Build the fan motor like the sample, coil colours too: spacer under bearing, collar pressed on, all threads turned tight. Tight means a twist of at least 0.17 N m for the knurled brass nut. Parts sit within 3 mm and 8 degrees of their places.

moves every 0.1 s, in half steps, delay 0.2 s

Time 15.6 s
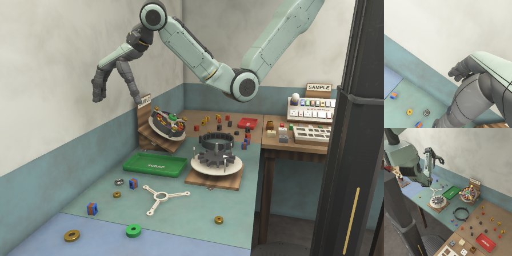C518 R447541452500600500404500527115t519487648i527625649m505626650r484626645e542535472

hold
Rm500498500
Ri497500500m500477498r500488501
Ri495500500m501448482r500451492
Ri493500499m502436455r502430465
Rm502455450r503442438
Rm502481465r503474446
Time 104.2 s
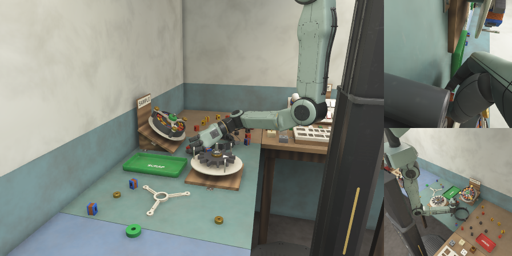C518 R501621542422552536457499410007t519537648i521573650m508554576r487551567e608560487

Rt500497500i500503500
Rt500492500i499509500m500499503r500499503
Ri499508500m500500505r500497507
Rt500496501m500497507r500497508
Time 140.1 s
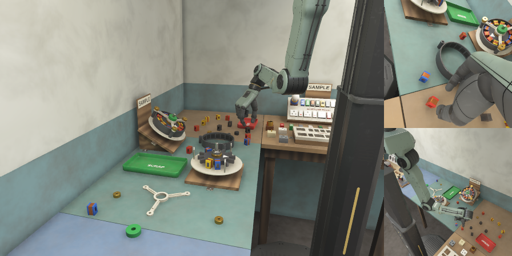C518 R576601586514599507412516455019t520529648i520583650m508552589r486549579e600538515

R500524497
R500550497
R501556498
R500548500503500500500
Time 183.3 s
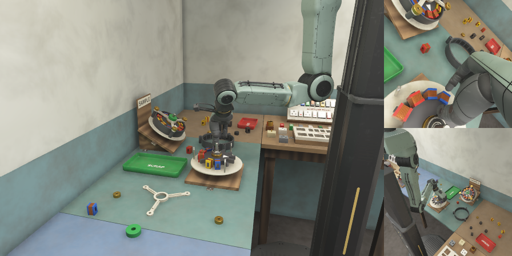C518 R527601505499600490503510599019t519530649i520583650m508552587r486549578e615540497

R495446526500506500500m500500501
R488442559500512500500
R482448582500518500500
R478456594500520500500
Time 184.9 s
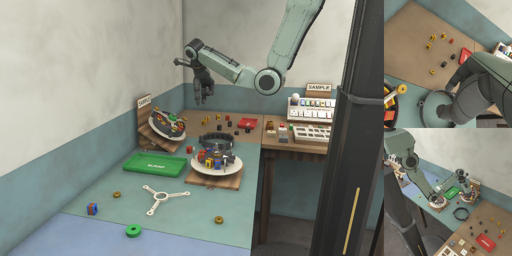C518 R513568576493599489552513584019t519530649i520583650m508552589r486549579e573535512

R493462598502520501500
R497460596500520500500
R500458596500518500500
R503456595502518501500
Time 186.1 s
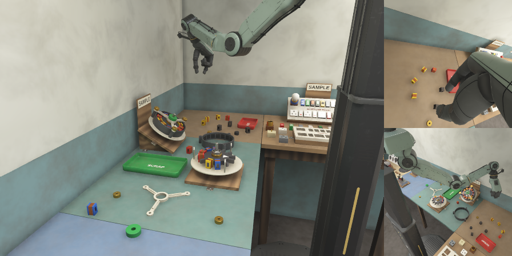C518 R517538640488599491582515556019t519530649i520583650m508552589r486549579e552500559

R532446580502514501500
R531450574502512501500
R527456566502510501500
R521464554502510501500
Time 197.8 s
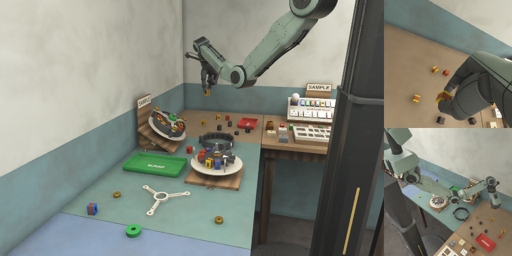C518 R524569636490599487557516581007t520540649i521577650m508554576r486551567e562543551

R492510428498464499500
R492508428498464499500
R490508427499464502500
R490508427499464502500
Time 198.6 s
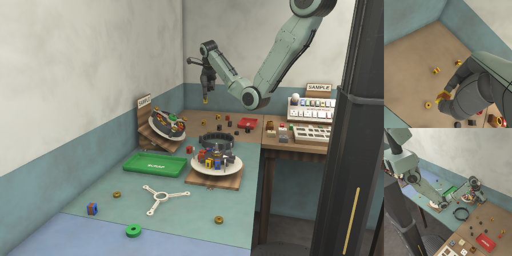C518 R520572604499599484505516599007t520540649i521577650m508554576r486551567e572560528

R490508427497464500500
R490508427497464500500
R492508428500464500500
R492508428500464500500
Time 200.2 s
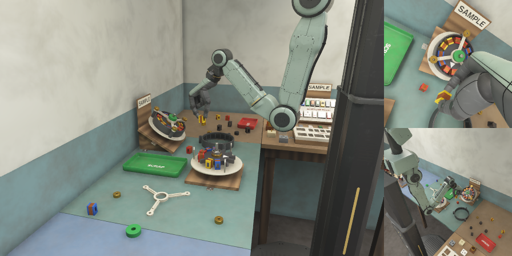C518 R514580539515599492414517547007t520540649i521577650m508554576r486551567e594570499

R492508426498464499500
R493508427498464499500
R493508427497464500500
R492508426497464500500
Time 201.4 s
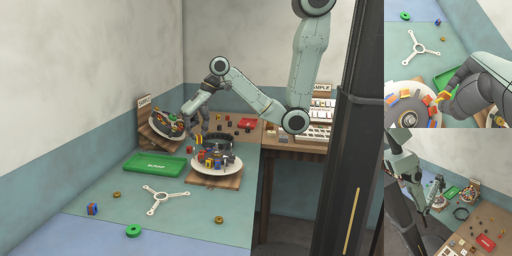C518 R508585490516598507407517468007t520540649i521577650m508554576r486551567e597570495

R497544465497484500500
R498548483497492500500
R498546496
R499542502
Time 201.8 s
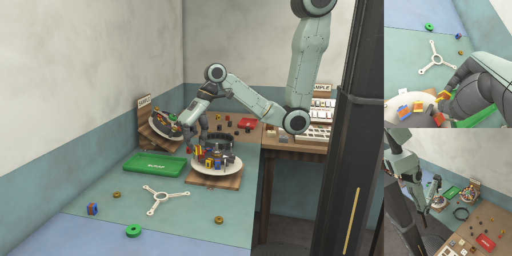C518 R507593479515599508414517452007t521540649i521577650m508554576r486551567e599571494

R499536502
R500522500t500507498
hold
hold
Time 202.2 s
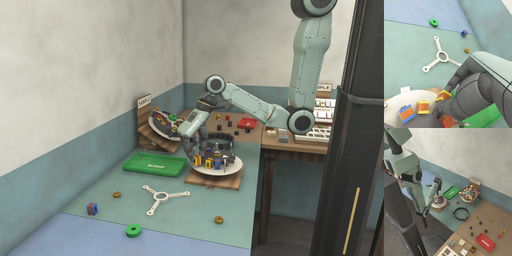C518 R507601479515599508414517451007t521540649i521577650m508554576r486551567e602571494

hold
R503500502499498504500
R506502505496498509500
R506504505494498508500
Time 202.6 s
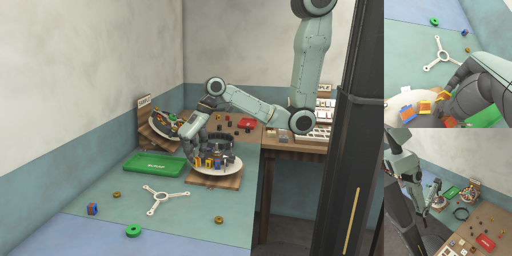C518 R507601479514599508414516451007t520540649i521577650m508554576r486551567e604571494

R506502505
R506504505
R508504506
R512504507t500505499
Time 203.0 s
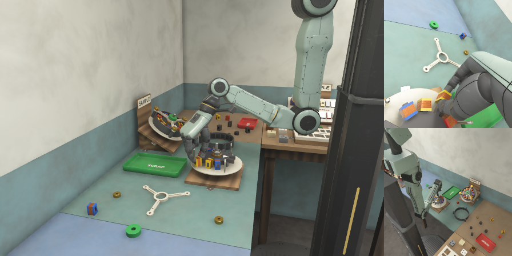C518 R508601480510599505414511450006t520540648i521577650m508554576r486551567e607570494

R514504508
R514504508500500500500
R512502507499500504500
R512502507498500506500
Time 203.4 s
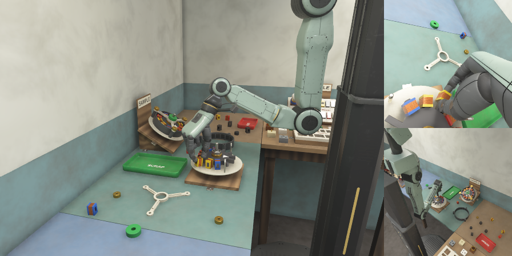C518 R510601481510599505414511450006t520541648i521578650m508554576r486551567e609570494

R512502507496500505500
R514502508496500505500
R514502508t500501500i501489497
R512502507499500502500
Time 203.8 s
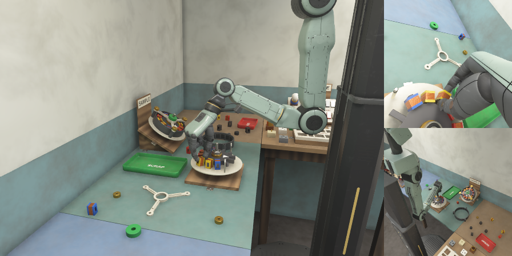C518 R512601482505600503414506449004t520543648i521578651m508554576r486551567e614570493

R509504504
hold
hold
R500500500
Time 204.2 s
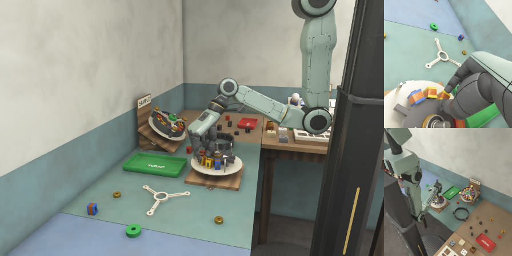C518 R514601483504600502414505449005t520542648i520577650m508554576r486551567e616570493

hold
Rt500503499i502489497
R502500501
R500500500
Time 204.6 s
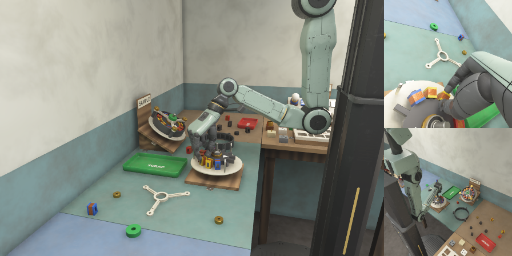C518 R514601483504600502414505449005t520541648i521576650m508554576r486551567e616570493

Rt500504499i501491498
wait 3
R502500501t500502500i501496499
R503502502t500499500i500501500
R505504504
Rt500498500
Ri500499499
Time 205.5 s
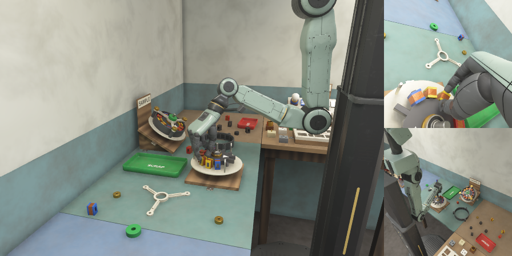C518 R514601484504600502414505449006t520541648i521579650m508554576r486551567e616570493

Rt500496500i500500499
Rt500491501i500504500m500500501r500499501
Rt499486501i499506500m500499506r500498506
Rt499485501m500498509r500497508
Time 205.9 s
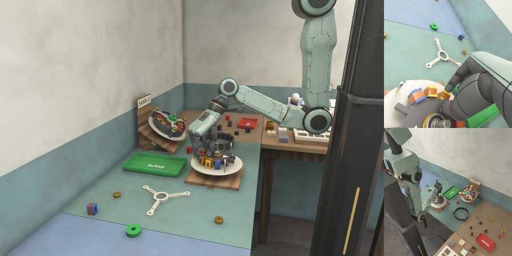C518 R514601484504600502414505449009t520539648i520581650m508554576r486551568e617570493

Rt499488501i499501500m500498509r500498508
Rt499488501i500498500m500500503r500500506
Rm500500503
R504488501t499489501i500498500m500500503r500500502
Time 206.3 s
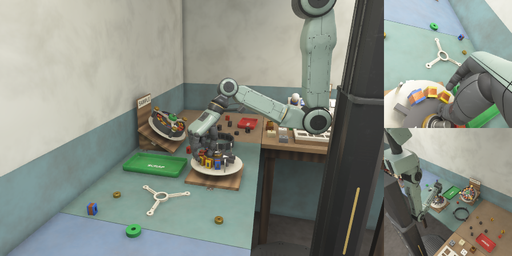C518 R514601483504600502414505449017t520532648i520585650m508551586r487548577e616570493

R504466498t499488501m500500503
R503450477m500501502r500500501
R500446444499504502500
R497452422500506503500t500503500m500501501
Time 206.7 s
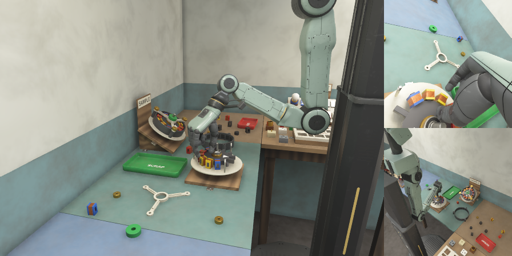C518 R514595481504600502414505450026t519523649i520583650m508552588r487548579e614570494

R497462412499506502500t501508500
R495470408498506503500t501508500
R496474406498506503500
R498476408498504503500
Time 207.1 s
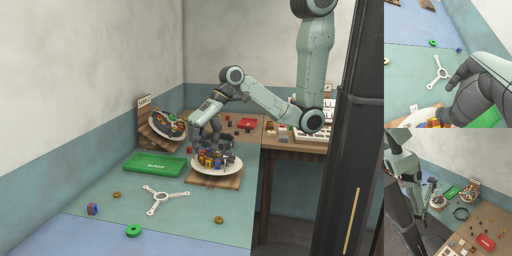C518 R513586463503600502411503454021t519527649i520583650m508552589r486549580e609570496

R498478410498504503500
R496480424496504502500
R497484445497504500500
R499492469
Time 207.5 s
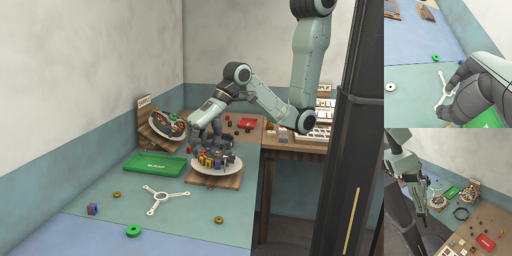C518 R513581443500600501410501457020t520529649i520583650m508552589r486549580e601571494

R500496487499500502500
hold
hold
hold
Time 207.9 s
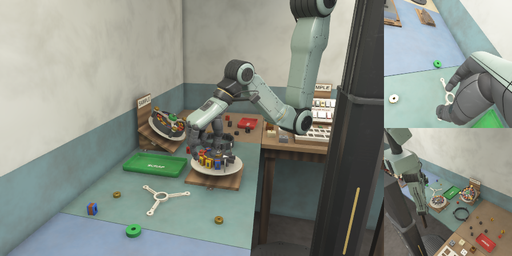C518 R512580439500600501409500458020t520529649i520583650m508552589r486549580e599570493

B497500497
B490500488
B480500477
R504498501 B470501466
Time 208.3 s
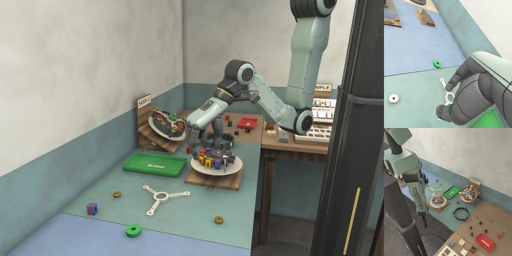C518 R513580440500600500409500459020t520529649i520583650m508552589r486549580e601570492

B462502456
R504498501 B456502449
B451502446
B448503441
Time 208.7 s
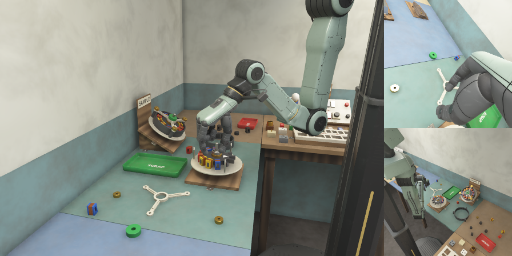C518 R523580450500600500404500471020t520529649i520583650m508552589r486549580e617570490

B447503438
B448503441
B450503445
B455502450
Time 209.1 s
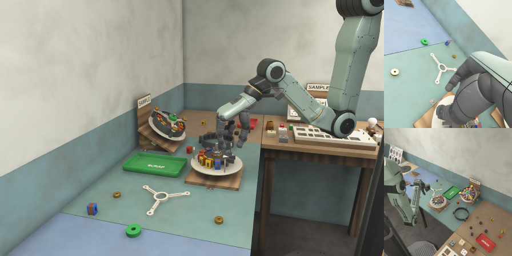C518 R540580460500600500401500490020t520529649i520583650m508552589r486549580e639570483

R497502500 B461502457
B469501465
B478501476
R497502500 B488501487
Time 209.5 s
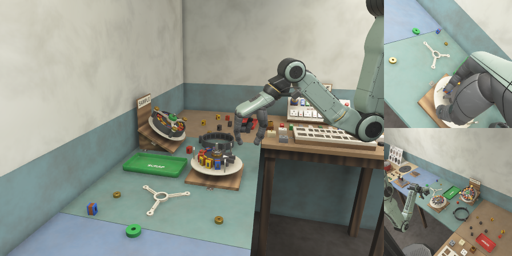C518 R553580466500600500400500503020t520529649i520583650m508552589r486549580e654570474

B498501493
B506501491
B512500481
B518500469
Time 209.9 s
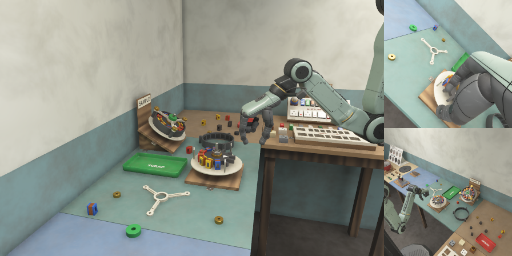C518 R554580468500600501400500506020t520529649i520583650m508552589r486549580e656570474

B524500459
B528499451
R498500503 B532499443
B536498440
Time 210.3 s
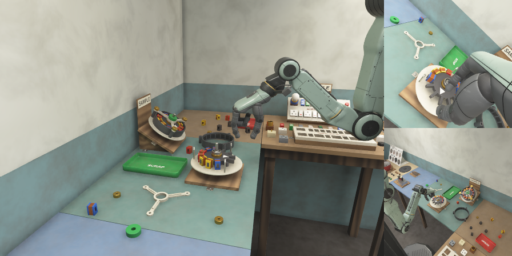C518 R549580488500600501402500517020t520529649i520583650m508552589r486549580e651570483

R500500503 B538498436
B538498435
B538498436
B538498437
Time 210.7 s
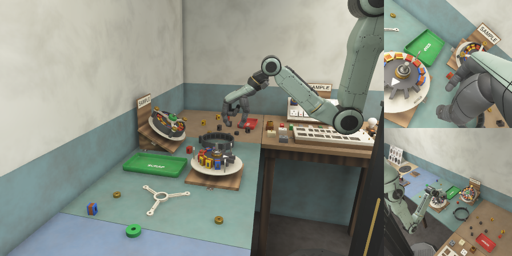C518 R546580523500600500406500535020t520529649i520583650m508552589r486549580e645570499

B535498440
B531498446
B527498454
B523499464
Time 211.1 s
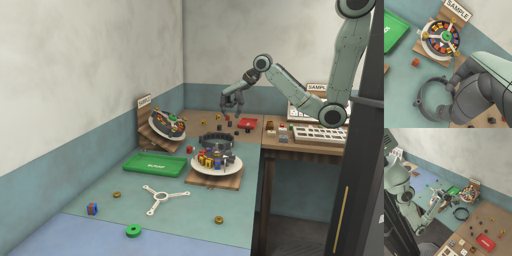C518 R549580557500600500414500551020t520529649i520583650m508552589r486549580e642570515

R501498496 B517499474
B510499483
hold
B501499508
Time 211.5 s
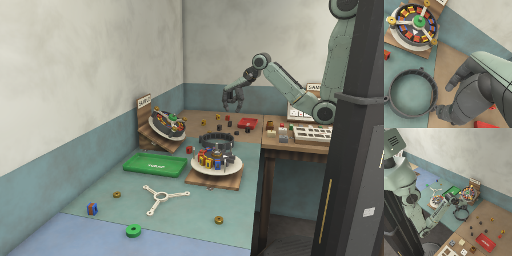C518 R553580573500600500419500559020t520529649i520583650m508552589r486549580e642570523

B500499523
R497500498 B500499538
B500499547
B500499553
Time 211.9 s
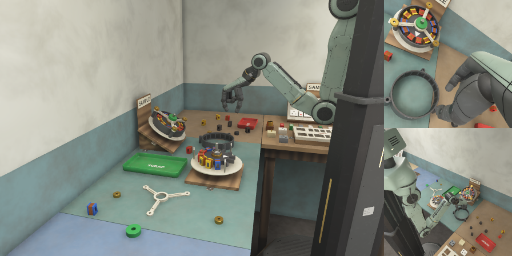C518 R549580567500600500416500554020t520529649i520583650m508552589r486549580e640570523

B500499553
B500499549
B500499540
B500499527
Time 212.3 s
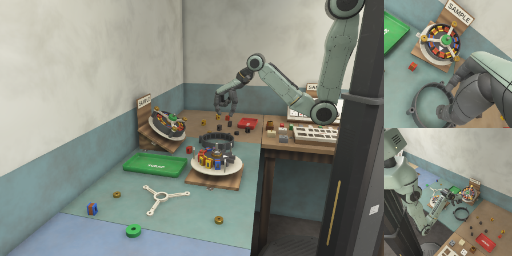C518 R539580550500600500408500540020t520529649i520583650m508552589r486549580e637570521

B500499512
R502500501
hold
hold
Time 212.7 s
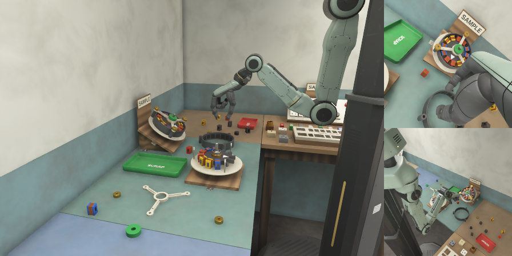C518 R537580544500600501406500535020t520529649i520583650m508552589r486549580e636570520

hold
hold
R505504526 B500500500
R510510556500502503500
R515514582502502504500
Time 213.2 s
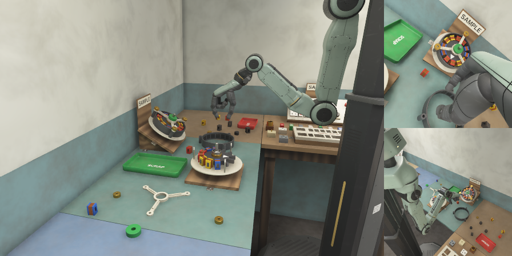C518 R537580545500600500406500535020t520529649i520583650m508552589r486549580e636570520

R519516597504502505500
R518516605502504507500
R518516605504504505500
R518518605504504505500
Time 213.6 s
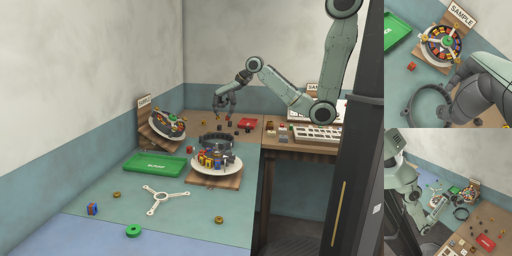C518 R541583564497600501407497537020t520529649i520583650m508552589r486549580e637571521

R518518605504504505500
R518516605504504505500
R519516603504502505500
R518516605504502505500
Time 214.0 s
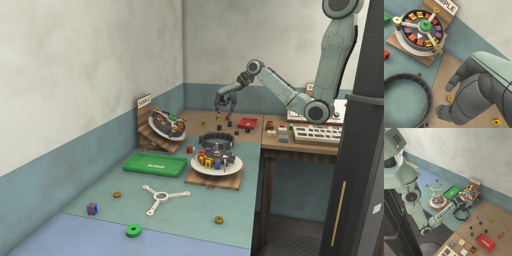C518 R545587587493600503408492539020t520529649i520583650m508552589r486549580e633570526

R518518605505504504500
R517518603505504504500
R518516602504504505500
R519516603504504505500
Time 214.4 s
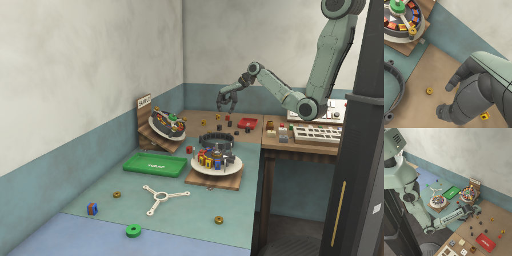C518 R549591611489599505409488540020t520529649i520583650m508552589r486549580e629569536

R519516603504504505500
R517516603504504505500
R517516603505504504500
R518518602505502504500
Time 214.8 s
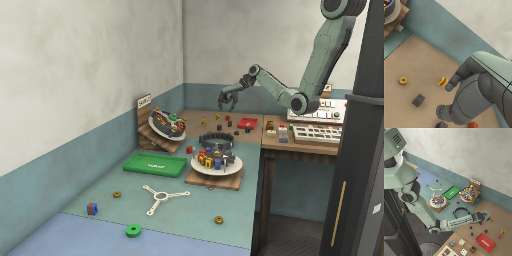C518 R553595634485599506411484542020t520529649i520583650m508552589r486549580e626565549

R518518602504502505500
R518516602504504505500
R517514599505504504500
R513512578505504504500
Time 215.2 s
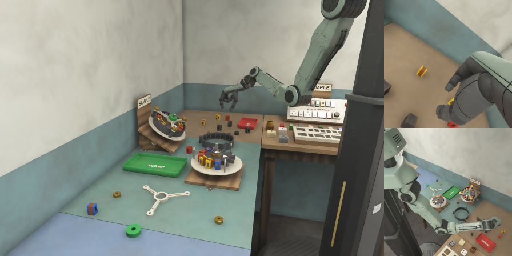C518 R557599657482598508412480544020t520529649i520583650m508552589r486549580e624559565

R507508553
R502504527
R500500507
hold
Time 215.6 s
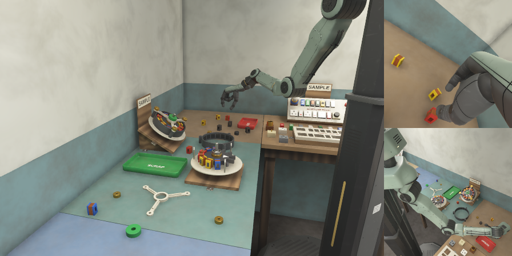C518 R560601672480597510414477545020t520529649i520583650m508552589r486549580e624553575

hold
hold
hold
R503524502
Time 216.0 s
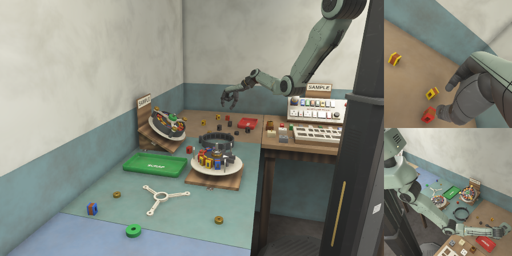C518 R560601673480597511414477545020t520529649i520583650m508552589r486549580e624553575

R508550503499502502500
R508556503
R504550501
R503540500
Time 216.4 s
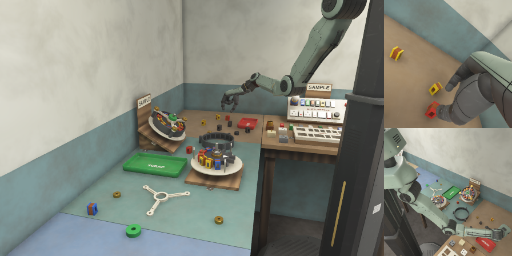C518 R561610673479597510414477546020t520529649i520583650m508552589r486549580e624552575

R500530500
R500516500
R500504500
hold
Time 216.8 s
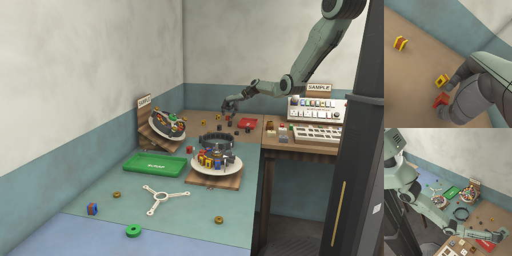C518 R561617673479597510414477546020t520529649i520583650m508552589r486549580e624552576

hold
R500498500t500501500i501498500
Rt500505500i501494500
hold
Rt500505500i500495500
Rt499505500i500495500
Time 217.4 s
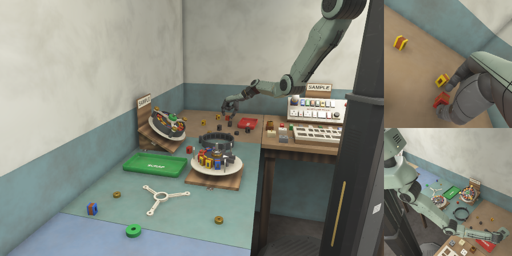C518 R561616673479597511414477546015t520532649i521580650m508552589r486549580e624552576

Ri500495500
Rt500505500i501494500
Rt501503499i501497499
Rt501507498i501493498m500500497r500500497
